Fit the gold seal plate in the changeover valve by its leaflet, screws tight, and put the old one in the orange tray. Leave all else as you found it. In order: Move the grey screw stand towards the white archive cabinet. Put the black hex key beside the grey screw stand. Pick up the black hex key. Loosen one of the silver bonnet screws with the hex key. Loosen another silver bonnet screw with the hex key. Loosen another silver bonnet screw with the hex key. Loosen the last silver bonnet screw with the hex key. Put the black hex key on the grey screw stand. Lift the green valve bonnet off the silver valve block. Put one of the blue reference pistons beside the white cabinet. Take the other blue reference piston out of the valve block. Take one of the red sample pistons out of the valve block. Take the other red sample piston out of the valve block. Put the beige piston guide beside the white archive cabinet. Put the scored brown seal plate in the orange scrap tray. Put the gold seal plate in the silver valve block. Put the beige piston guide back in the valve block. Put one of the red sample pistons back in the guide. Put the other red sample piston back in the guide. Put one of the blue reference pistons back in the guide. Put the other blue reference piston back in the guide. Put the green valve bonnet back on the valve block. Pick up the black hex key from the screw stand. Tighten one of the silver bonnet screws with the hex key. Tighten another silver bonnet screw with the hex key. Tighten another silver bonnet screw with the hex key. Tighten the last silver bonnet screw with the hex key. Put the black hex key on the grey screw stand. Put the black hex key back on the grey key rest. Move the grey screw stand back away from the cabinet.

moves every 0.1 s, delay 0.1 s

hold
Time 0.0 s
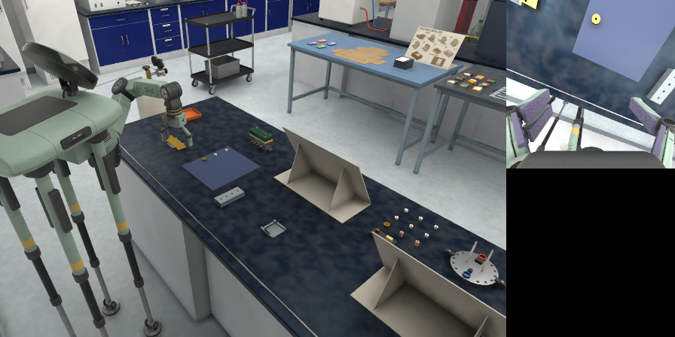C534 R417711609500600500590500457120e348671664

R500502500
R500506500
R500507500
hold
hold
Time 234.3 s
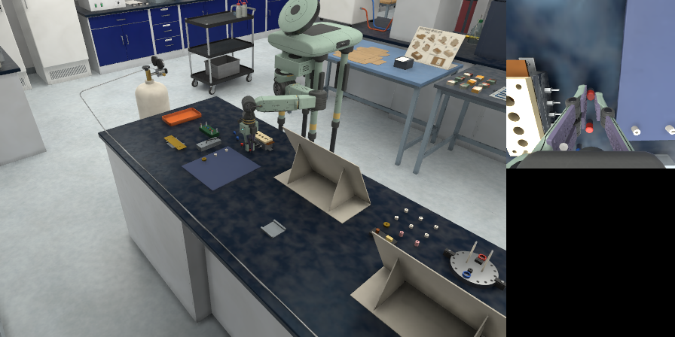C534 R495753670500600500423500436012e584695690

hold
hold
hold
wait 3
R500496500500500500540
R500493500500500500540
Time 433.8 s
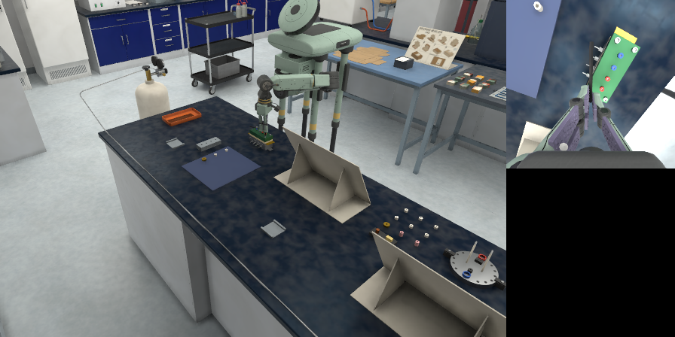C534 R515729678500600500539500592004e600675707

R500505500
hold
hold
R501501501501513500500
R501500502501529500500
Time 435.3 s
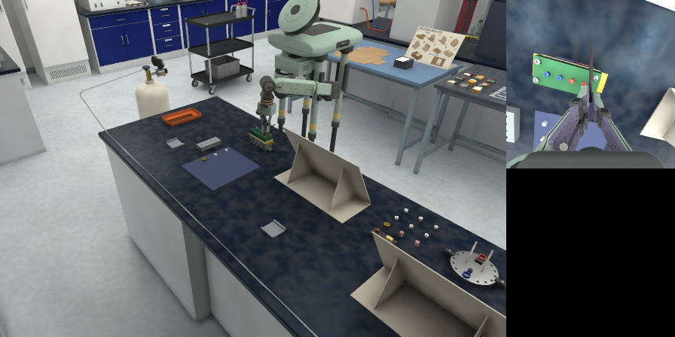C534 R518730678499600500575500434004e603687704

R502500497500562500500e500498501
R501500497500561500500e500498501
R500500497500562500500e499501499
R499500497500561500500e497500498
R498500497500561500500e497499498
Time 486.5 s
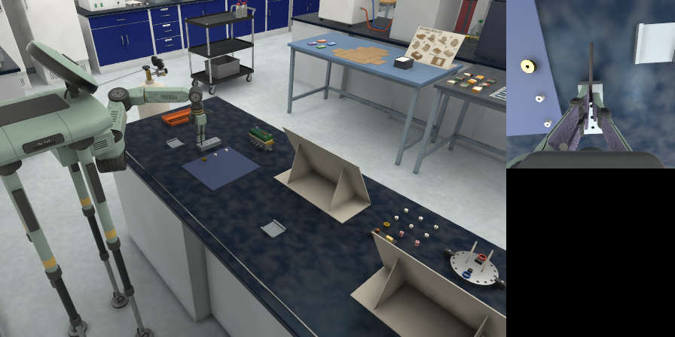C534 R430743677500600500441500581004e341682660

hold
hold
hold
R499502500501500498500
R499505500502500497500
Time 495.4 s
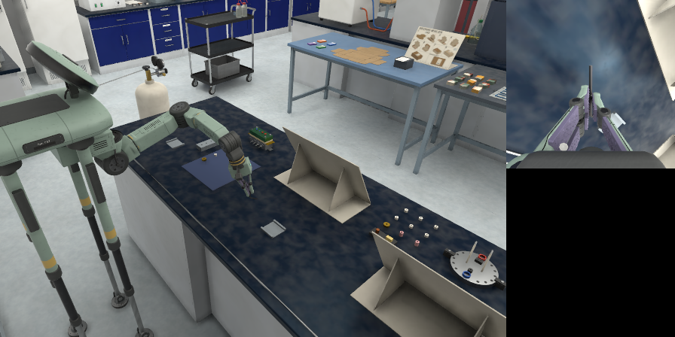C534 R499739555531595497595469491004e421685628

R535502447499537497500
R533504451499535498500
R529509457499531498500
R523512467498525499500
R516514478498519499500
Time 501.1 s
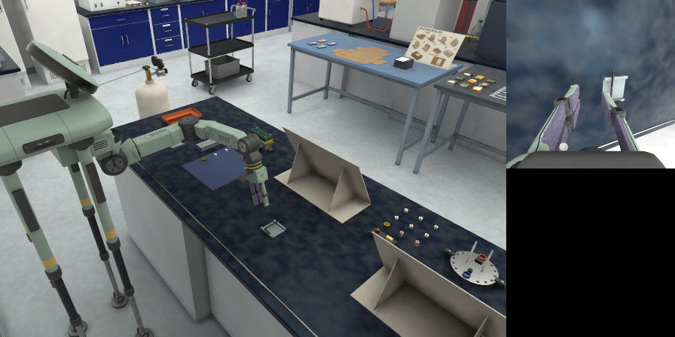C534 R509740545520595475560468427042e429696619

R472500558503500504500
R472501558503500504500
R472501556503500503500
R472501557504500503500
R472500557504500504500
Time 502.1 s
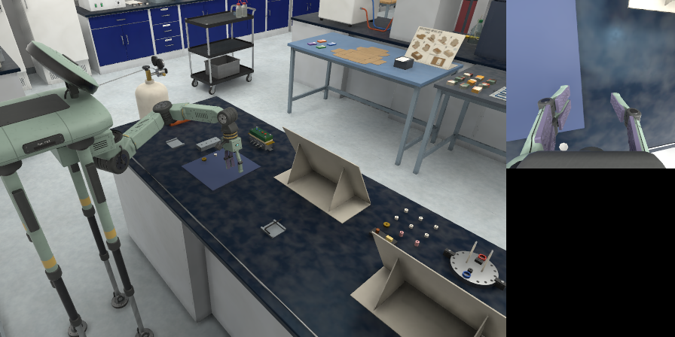C534 R479740606511598486562482424068e393696655

R472500557504500504500
R472500558503500504500
R472500558503500503500
R473500556504500503500
R472500558504499503500
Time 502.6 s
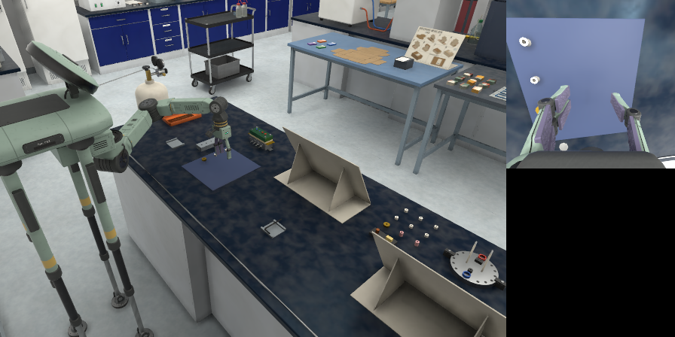C534 R464740636506599492563490423068e374696662

R473500556504500503500
R473501557504500503500
R473500555503500503500
R474500552503500503500
R478501545
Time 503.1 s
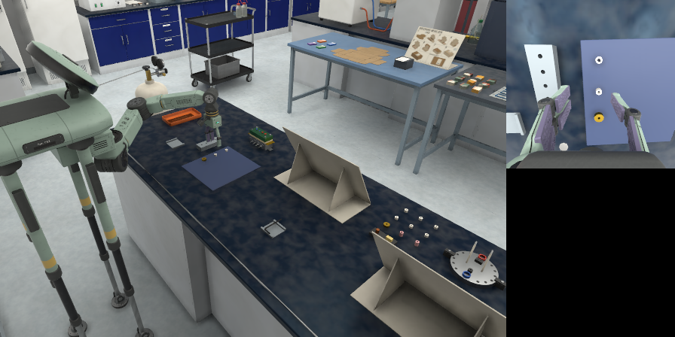C534 R449740667501600498563497423068e360695664

R483501537
R487502528
R491503518
R496502509
hold
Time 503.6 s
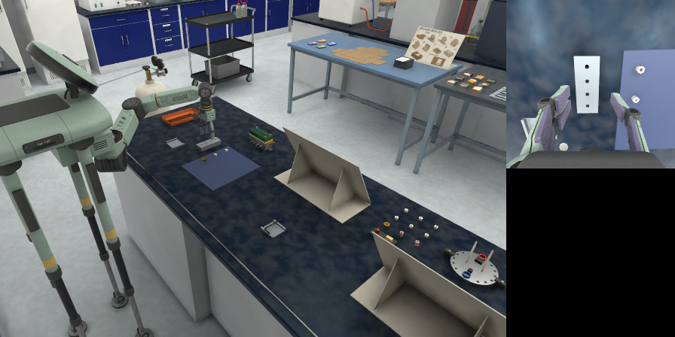C534 R440741685500600499563500423068e354696665

hold
hold
hold
R500509500
R500518500
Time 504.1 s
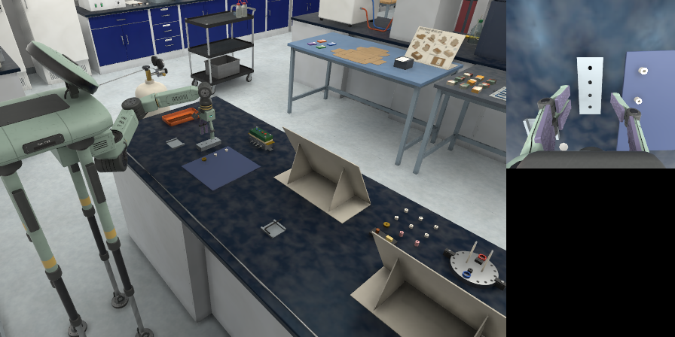C534 R440741685500600500563500423068e354696665

R500525500500499500500
R499526501
R499523501
R500516500
R500508500
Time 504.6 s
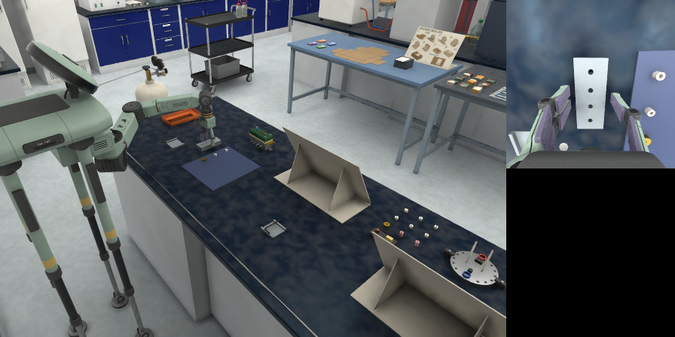C534 R440752686500600500564500423068e353702665

hold
hold
hold
R500500500500500500460
R500500500500500500460
R500500500500500500460
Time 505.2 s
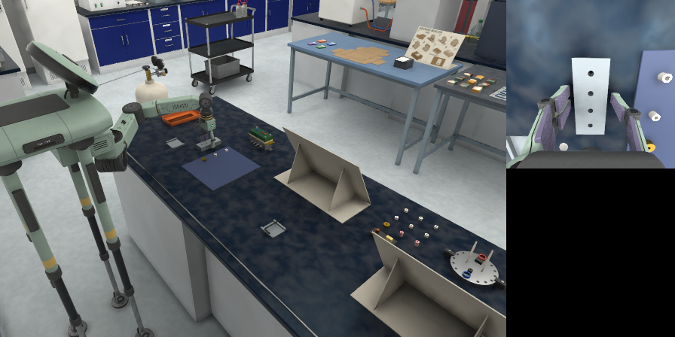C534 R440755686500600500564500423068e353703666

R500500500500500500460
R500500500500500500460
R500500500500500500490
R500500500500500500490
R500500500500500500490
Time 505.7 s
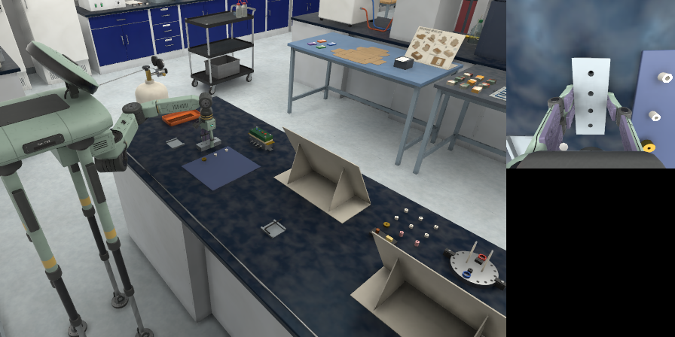C534 R440755686500600500564500423050e353703666

hold
hold
hold
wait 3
R500494500
R500487500
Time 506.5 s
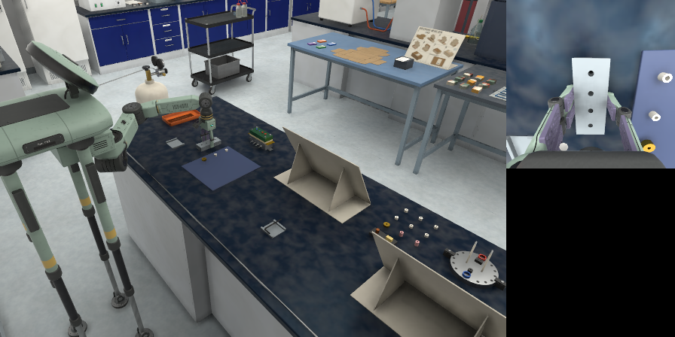C534 R440755686500600500564500423049e352703666

R501478500
R501474497
R504476486
R508481472
R514487456
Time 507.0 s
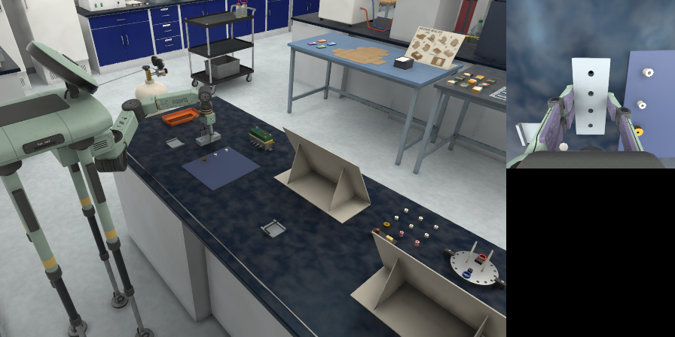C534 R441745684500600500564500423049e353698665

R516493446500500500500
R518497440
R519499437
R519500438
R519500437
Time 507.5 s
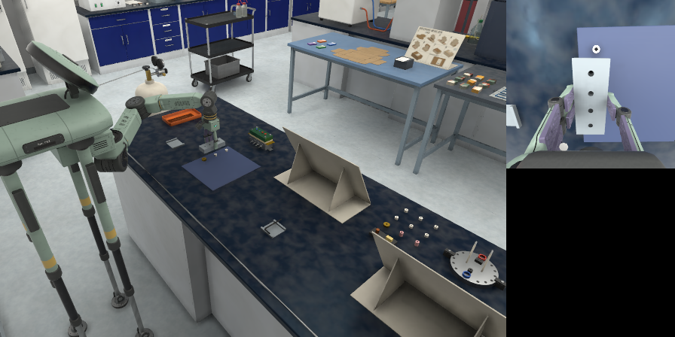C534 R449741656500600501564501423049e360694664

R519499437
R519499438
R518500439
R519500438
R519500436
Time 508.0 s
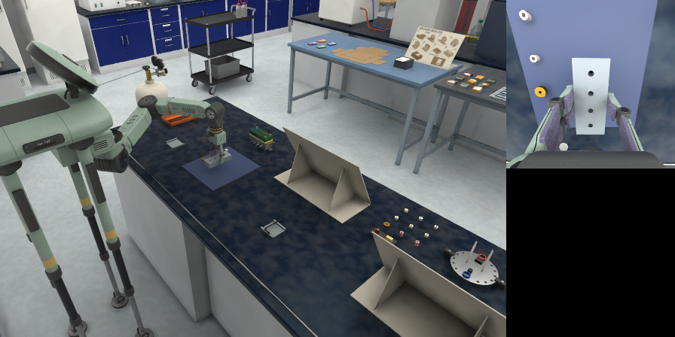C534 R459741623500600501564501423049e378691660

R519499437
R518499439
R518500440
R518503440
R517506445500500499500
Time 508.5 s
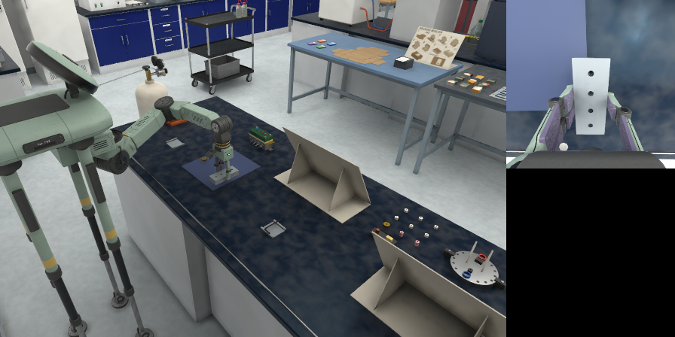C534 R469741589500600500564501423049e401688648

R513510459
R509516471
R505521485
R501523496
R500519500
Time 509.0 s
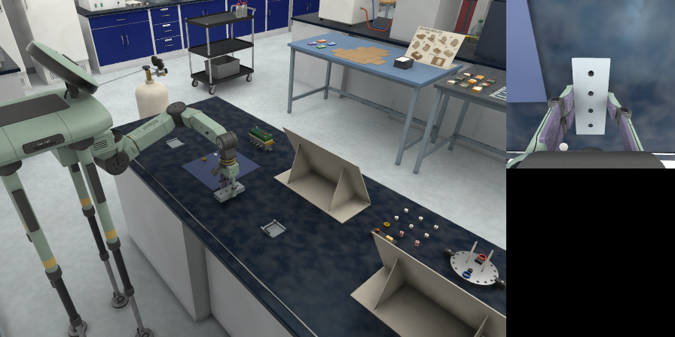C534 R475749569500600501564501423049e415690636

R500513501
R500506501
hold
hold
R500501500500500500516
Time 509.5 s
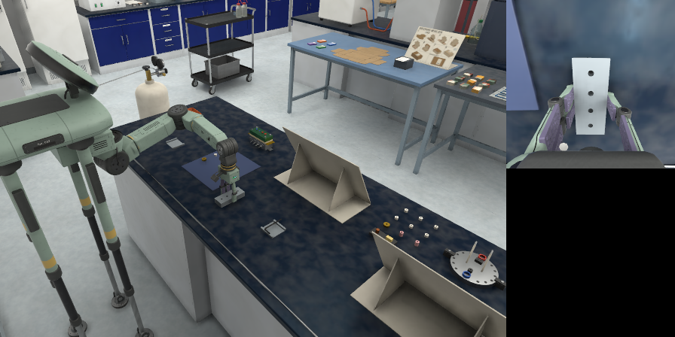C534 R475755569500600500564500423049e416693637

hold
hold
hold
hold
hold
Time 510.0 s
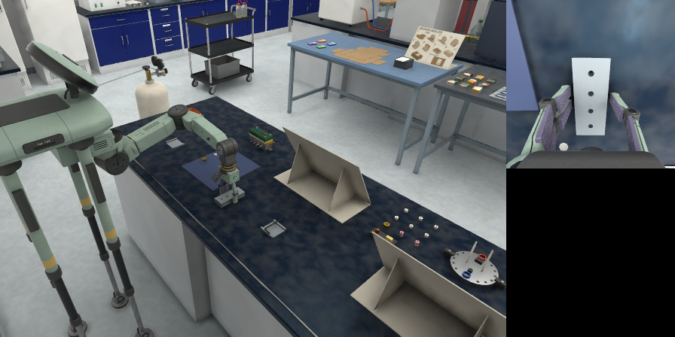C534 R475755569500600500564500423066e416693637

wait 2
R500496500500500500524
R500491500
R500485500
R500480500
R499471500
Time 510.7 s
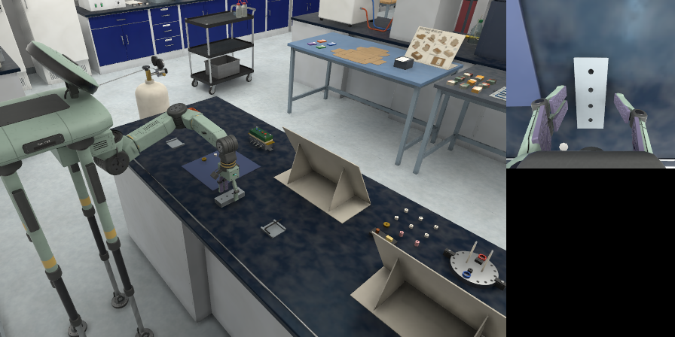C534 R475750569500600500564500423083e415691637

R497461498
R493449494
R488445489
R482453485
R479466482
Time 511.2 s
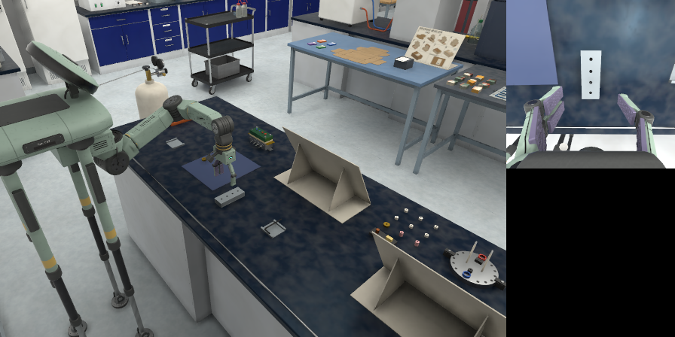C534 R471726566501600500564500423090e413681634

R480482484
R485495487
R491501493
hold
hold
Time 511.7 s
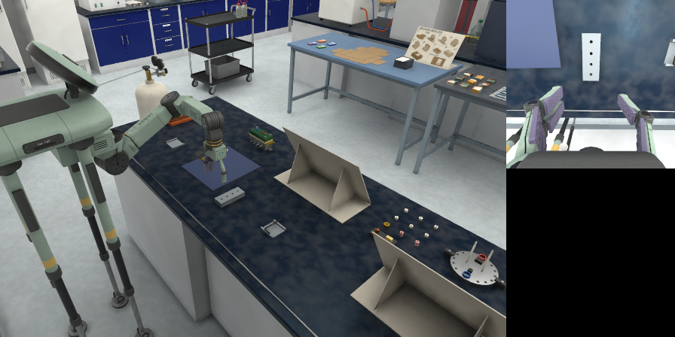C534 R464720560501600501564500423090e412675632

hold
hold
hold
hold
hold
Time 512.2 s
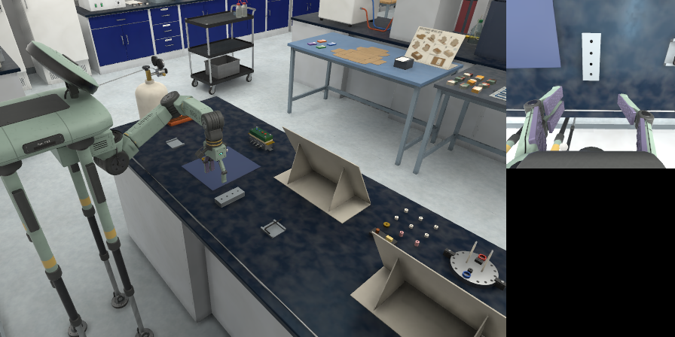C534 R464720560500600500564500423090e412675632

hold
hold
hold
hold
hold
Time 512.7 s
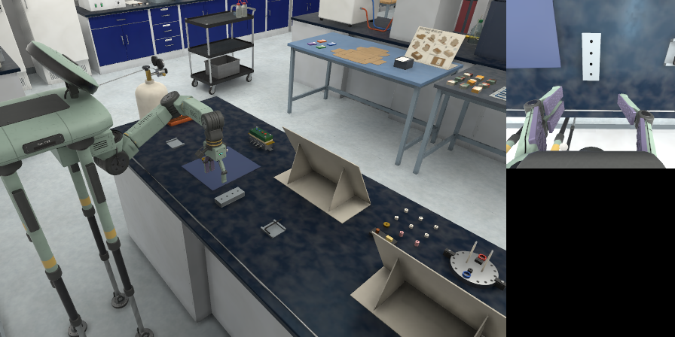C534 R464720560500600500564500423090e412675632

done
